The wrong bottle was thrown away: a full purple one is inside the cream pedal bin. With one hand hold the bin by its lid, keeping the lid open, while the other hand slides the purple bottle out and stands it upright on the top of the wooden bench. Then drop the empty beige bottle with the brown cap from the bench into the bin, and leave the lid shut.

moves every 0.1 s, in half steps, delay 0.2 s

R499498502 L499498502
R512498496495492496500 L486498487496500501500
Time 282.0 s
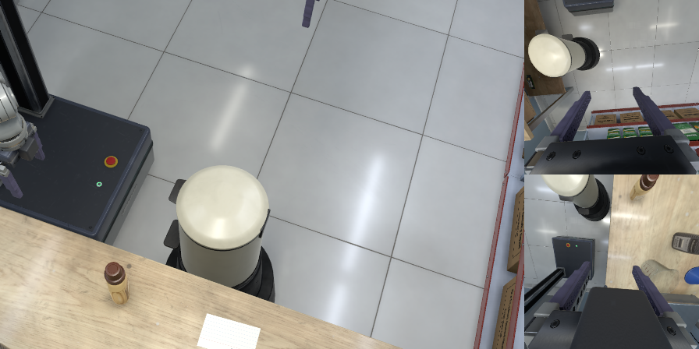C561 R407791404500600500467500406080e394728426 L554791521500600500533500594080e530728529

R534496487487482494500 L466498465487500502500
R551496482481474489500 L448496448480502504500
R558492480479470488500 L443494446478502503500
R557490482477470488500 L441492445478500503500
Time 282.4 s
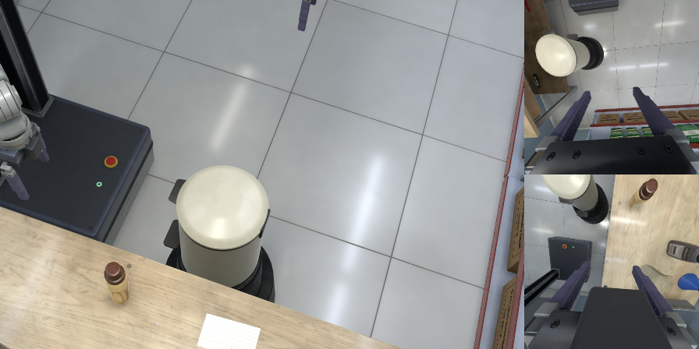C561 R412791402504600493477494403080e396728428 L548791515499600493533507594080e525728528

R559488482476470490500 L441490445477500505500
R558486484476470490500 L441488445477500505500
R560484487476470490500 L441488450479500505500
R559482489476472490500 L439486449479500505500
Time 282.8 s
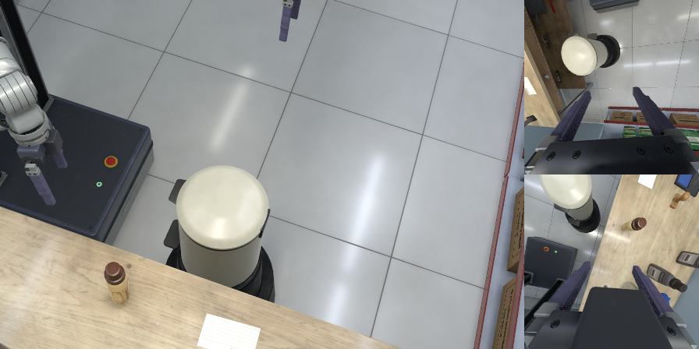C561 R424789399515597480496480402080e401728432 L537789503497597478533522592080e515728527

R560480491476472490500 L439484451477500505500
R560478491476472490500 L438482453477500505500
R561474494476470490500 L437480455478500507500
R561472496475472491500 L437476455478500507500
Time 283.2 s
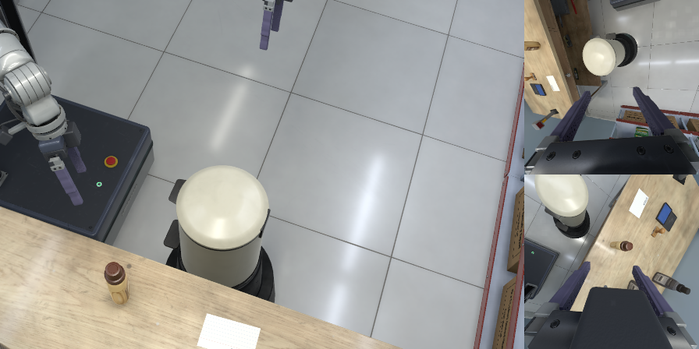C561 R437785397526591468513464408080e404728436 L524786493494593464532536587080e505728526

R559470500474472491500 L439474456478500507500
R559468501474474491500 L437474457478500507500
R558466503474474491500 L438472459478500507500
R560464504472474490500 L437470461478500507500
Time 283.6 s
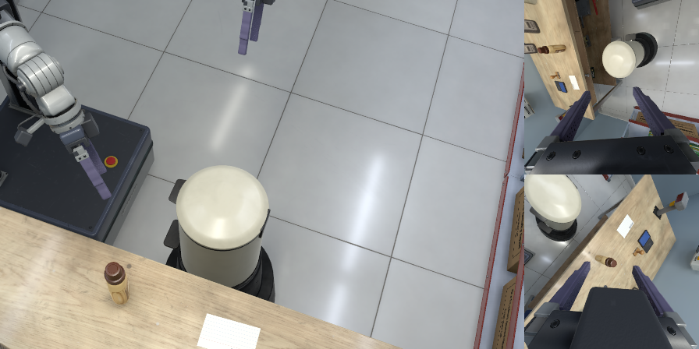C561 R449780396539583460528448420080e407728440 L512782484489586450530550581080e496728526

R561462507471474492500 L435468462478498509500
R560460510471476492500 L434466464478498509500
R557458513471476492500 L435464467478498509500
R556454515472476490500 L437464469478500509500
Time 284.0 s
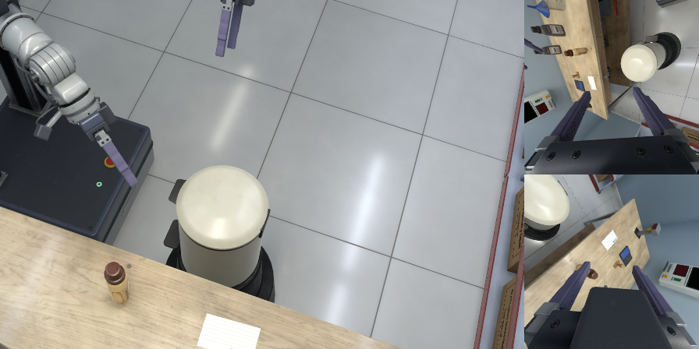C561 R462772398553570452538430440080e411728445 L498776475485576436526565571080e486728526

R555454517472476490500 L436462471479500512500
R556452522469476491500 L435460473479500512500
R553450525469478491500 L436458476479498512500
R550448526469480491500 L436456478479498512500
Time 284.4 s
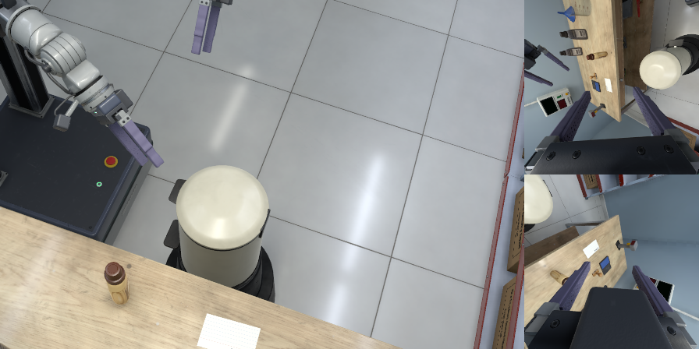C561 R472765401563558449541419459080e413728449 L487769469481566427521575562080e477728527

R550446528467480491500 L433454479479498512500
R537458521475484493500 L450464485484500509500
R519476513 L475480493492500506500
hold
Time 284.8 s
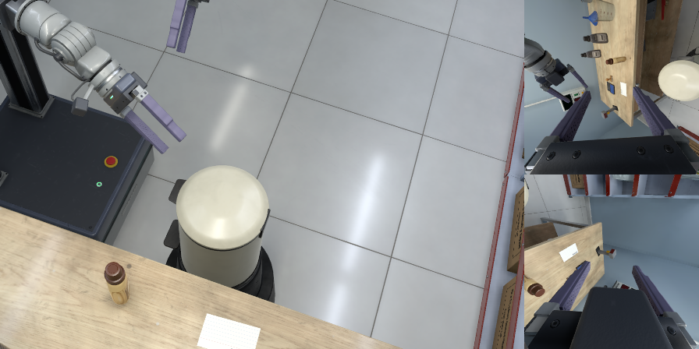C561 R481755406573543447540410482080e416728454 L474762465478554419515584552080e467728529

hold
hold
hold
R500498500500500500500
hold
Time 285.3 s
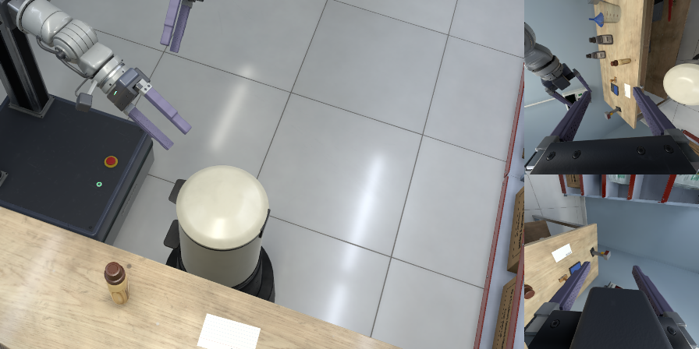C561 R482755406574542447540410484080e416728454 L474761464477552418514585551080e467728529

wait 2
R499500502
R499504502e500506500 L499504502e499506502
R499512502e500514500 L499512502e499514502
R500520500e500524500 L499520502e499524502
R502528501e500530500 L500528500e500530500
R502534501e500536500 L500534500e500536500
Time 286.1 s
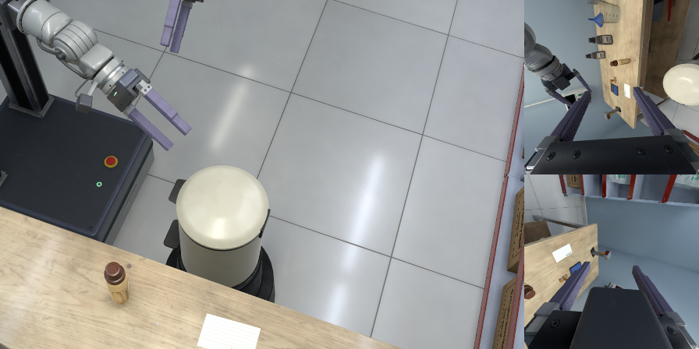C561 R482756406574542447540410484080e416730454 L474763465477553418514585551080e467730529

R499540502e500542500 L500540500e500542500
R499546502e500544500 L499546502e498544499
R499554502e503548499 L499554502e499548497
R500558500e503548497 L500556500e499548497
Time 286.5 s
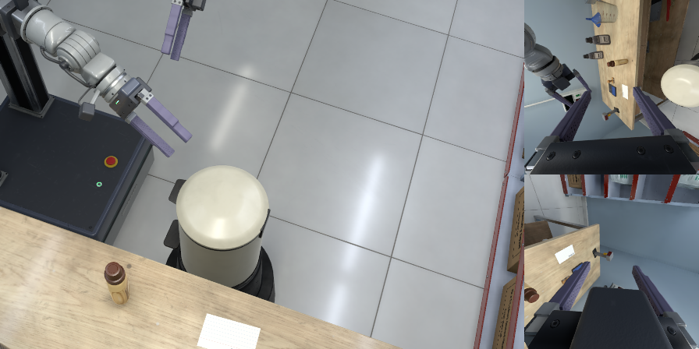C561 R482764406574542447540410484080e416738454 L474770464477553418514585551080e467738529

R500558500e503548499 L500556500e499548497
R500554500e501548498 L500554500e499548497
R499550502e500548500 L499550502496500501500e500548500
R499550502e500548500 L499552502e500548500
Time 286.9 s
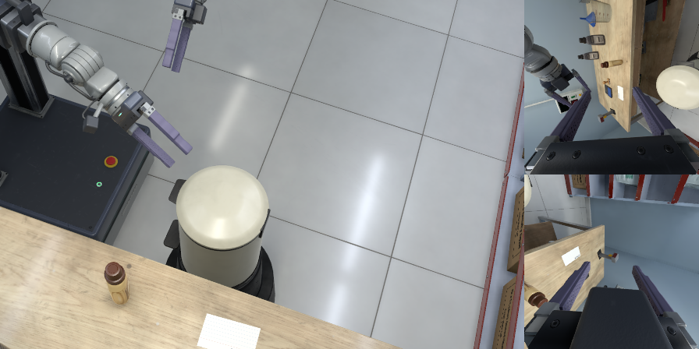C561 R482776406573544448541410483080e416748454 L474782464477554419514584552080e467748528

R499550502e500548500 L499550502e500548500
R500550500e500548500 L500550500e500548500
R500552500e503548499 L500554500e501548498
R500554500e503548499 L501556503e501548498
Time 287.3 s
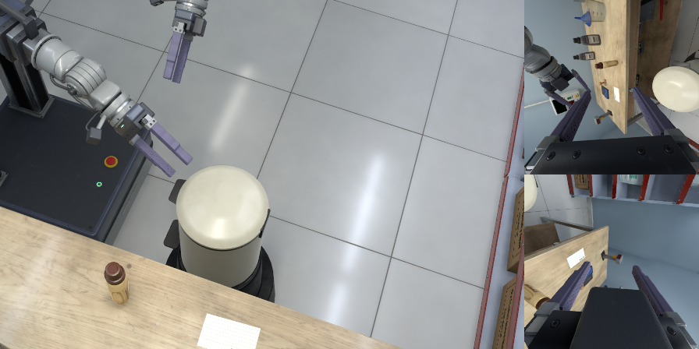C561 R482785406573543448541410483080e416758454 L474791464477554419514584552080e466758528

R499550502e500548500 L499552502e500548500
R499550502e500548500 L499550502e500548500
R499552502e500548500 L500552500e501548498
R500552500e503548499 L502554501e501548498
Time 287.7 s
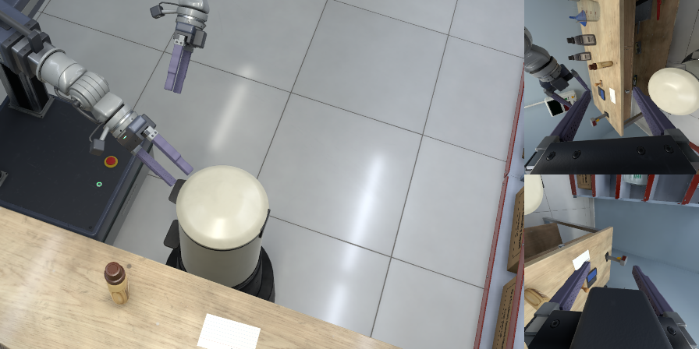C561 R482795406573543448541410483080e416769454 L474801464477554419514584552080e466769528

R500552500e503548499 L500554500e501548498
R500554500e502548501 L499554502e500548500
R499550502e500548500 L499550502e500548500
R499550502e500548500 L499552502e500548500
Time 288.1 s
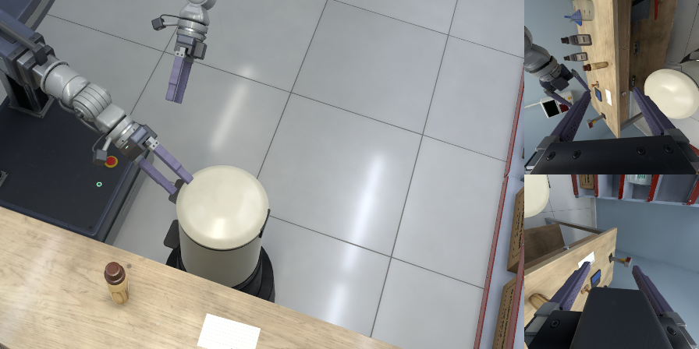C561 R482806406573544448541410483080e416778454 L474812464477554419514584552080e466778528

R501550503e500548500 L500552500e501548498
R502552501e503548499 L500552500e501548498
R500552500e500548500 L500552500e501548498
R500554500e500548500 L499554502e501548498
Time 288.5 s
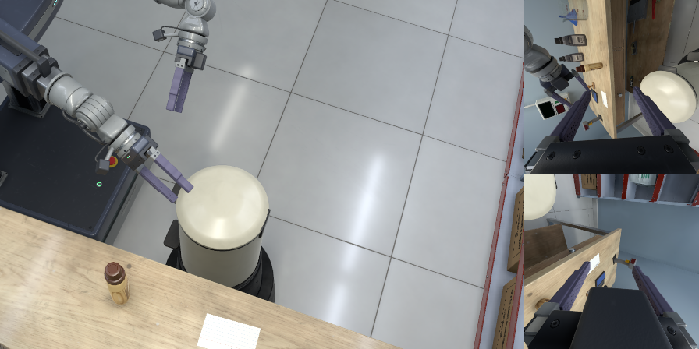C561 R482815406573543448541410483080e416789454 L474821464477554419514584552080e467789528

R499552502e500548500 L499554502e500548500
R499550502e500548500 L500550500e500548500
R499550502e500548500 L500550500e500548500
R500550500e500548500 L500552500e500548500
